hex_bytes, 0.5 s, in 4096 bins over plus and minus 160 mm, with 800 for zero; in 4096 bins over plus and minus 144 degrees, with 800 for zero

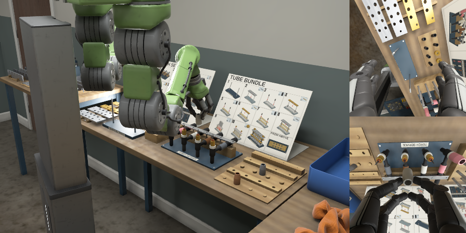R 107 489 1324, 25 94 24, -71 0 71, 17, tips 18 -16 147, 18 17 147, -18 7 144, -18 -7 144. L -257 460 1661, 0 100 0, 92 0 40, 126, tips 18 74 147, 18 -74 147, -18 -74 147, -18 74 147. Base. Camera 1529, 0 35 93, 100 0 0

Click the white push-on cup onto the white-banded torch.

8D7AD5848800800800FD98008267E98007CD7E68007CE7EE80082F7EE8047FF802800800800000800800800800800800800800800800800800800800800
